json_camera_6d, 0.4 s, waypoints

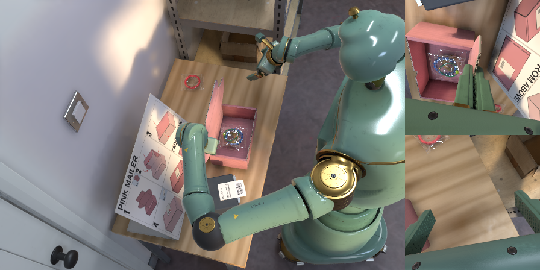R 204 -260 1500, -34 6 94, 47 -85 23, 110. L 8 47 1356, 18 21 96, -96 -19 22, 2. Base. Camera 2153, -12 -45 -88
{"right": {"position": [0.204, -0.260, 1.500], "rotation": [-0.814, -0.518, -0.263, 0.469, -0.853, 0.231], "gripper": 0.110}, "left": {"position": [0.008, 0.047, 1.356], "rotation": [-0.227, 0.960, -0.164, -0.957, -0.188, 0.222], "gripper": 0.002}, "base": [0.000, 0.000, 0.000]}

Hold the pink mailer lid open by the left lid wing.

{"right": {"position": [0.103, -0.299, 1.439], "rotation": [-0.837, -0.501, -0.222, 0.456, -0.861, 0.225], "gripper": 0.110}, "left": {"position": [0.006, 0.049, 1.355], "rotation": [-0.227, 0.960, -0.164, -0.957, -0.189, 0.221], "gripper": 0.000}, "base": [0.000, 0.000, 0.000]}
